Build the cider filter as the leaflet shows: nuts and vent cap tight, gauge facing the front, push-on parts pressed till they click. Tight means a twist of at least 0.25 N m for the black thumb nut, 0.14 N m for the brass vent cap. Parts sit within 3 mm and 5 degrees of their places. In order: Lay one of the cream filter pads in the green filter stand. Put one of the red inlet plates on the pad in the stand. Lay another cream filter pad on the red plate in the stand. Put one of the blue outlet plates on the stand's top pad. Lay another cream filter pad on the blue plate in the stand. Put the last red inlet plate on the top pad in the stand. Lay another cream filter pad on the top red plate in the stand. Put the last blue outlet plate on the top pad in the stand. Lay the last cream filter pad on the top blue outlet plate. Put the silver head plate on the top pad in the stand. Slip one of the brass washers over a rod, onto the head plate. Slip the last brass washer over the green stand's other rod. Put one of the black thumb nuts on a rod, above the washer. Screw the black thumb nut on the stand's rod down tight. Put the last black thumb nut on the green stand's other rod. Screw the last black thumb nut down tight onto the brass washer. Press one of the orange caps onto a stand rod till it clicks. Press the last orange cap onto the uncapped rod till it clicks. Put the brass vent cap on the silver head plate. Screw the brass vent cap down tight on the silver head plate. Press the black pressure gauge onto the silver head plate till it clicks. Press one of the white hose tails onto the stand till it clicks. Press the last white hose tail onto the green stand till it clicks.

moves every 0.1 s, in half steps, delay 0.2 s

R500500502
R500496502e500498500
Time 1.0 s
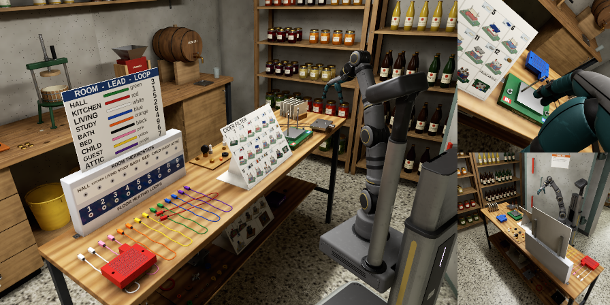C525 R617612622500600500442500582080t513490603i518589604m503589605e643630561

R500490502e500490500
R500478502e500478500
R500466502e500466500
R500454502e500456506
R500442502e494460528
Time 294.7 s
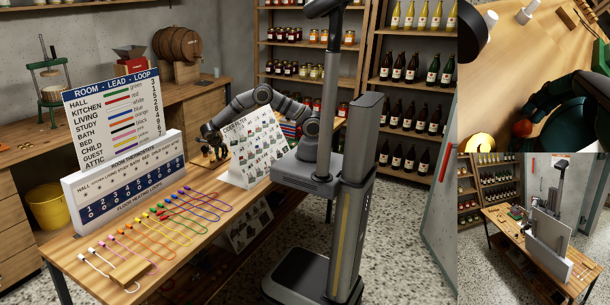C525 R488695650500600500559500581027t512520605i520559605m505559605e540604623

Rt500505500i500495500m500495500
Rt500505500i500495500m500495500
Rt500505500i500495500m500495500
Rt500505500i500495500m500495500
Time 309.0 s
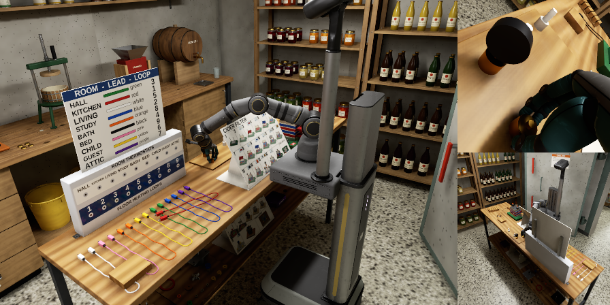C525 R477694645500600500558500581017t512523604i521553606m505553605e535612620

R565426555t502514496m500495498e552416529
R587418571500506500500i499490497m500494498
R601416581500508500500t503516496
R611420585500512498500
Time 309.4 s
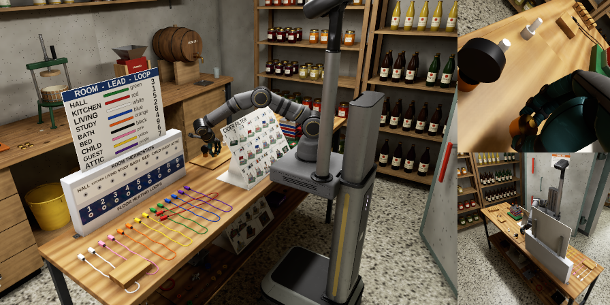C525 R484684651500600500559500581017t512523604i520553606m505553605e542600624

R617424585500514498500
R621428585500518498500
R623430585500518498500
R625432585500518498500
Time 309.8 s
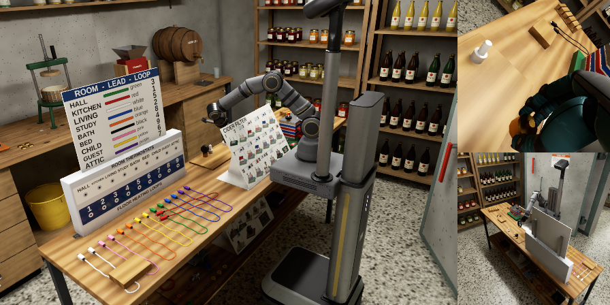C525 R502671665500600500564500577016t512524604i521553606m505552605e556586626

R627436583502516498500
R629440579502516498500
R631444577502516498500i497489496
R635446575500518496500
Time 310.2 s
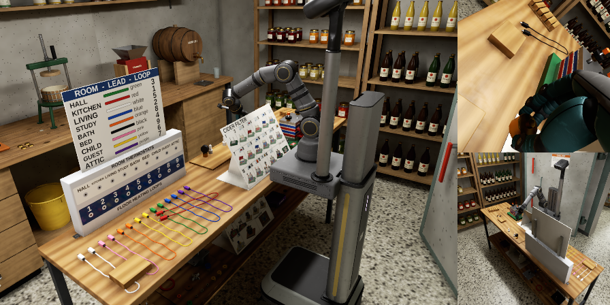C525 R523660680500600501571500570016t512524604i521553606m505552605e570578626

R637450573500518496500
R639454571500518498500
R639460569500518498500
R643464566500518498500
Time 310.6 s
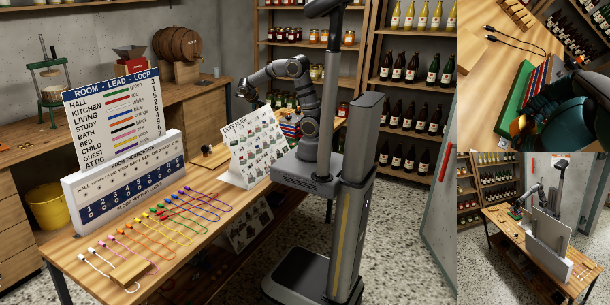C525 R546651692501600501578499562016t512523605i520553606m505552605e580574624

R645468564502520498500
R647472560502520498500
R649478556502522498500
R645484552502522498500
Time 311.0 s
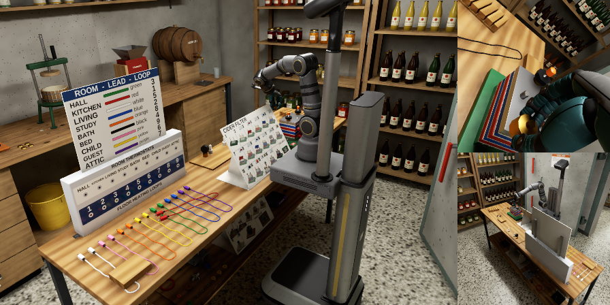C525 R570645704501600501585498553016t512523605i520553606m505552605e586573623

R640490545502520498500
R618494535500514498500
R586496525500508498500
R552498515
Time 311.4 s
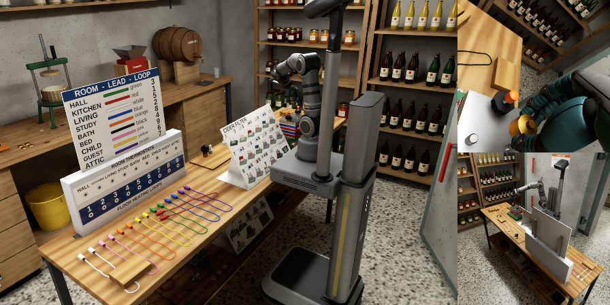C525 R594642713502600501590498543016t512523605i520553606m505552605e589573626

R524498508
hold
hold
hold
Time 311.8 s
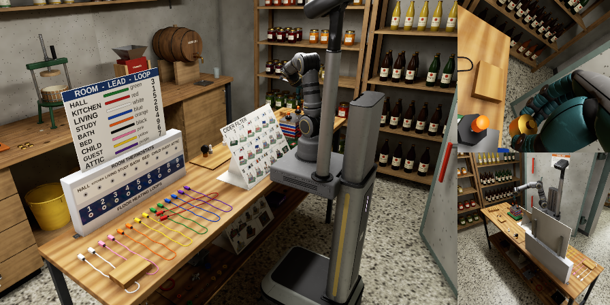C525 R603642715503600501591497540016t512523605i520553606m505552605e589573627

hold
hold
R496500500
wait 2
R498500500
Rt501516495
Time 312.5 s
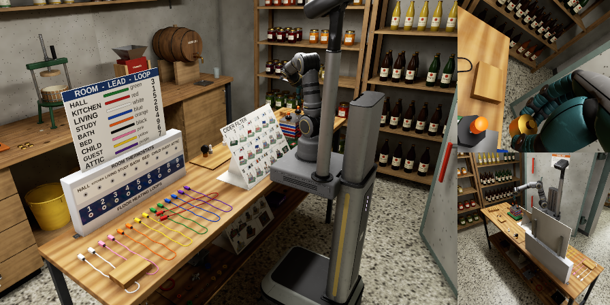C525 R603642715503600501591497540016t512523605i520553606m505552605e589573627

hold
hold
B500504500
B501516500
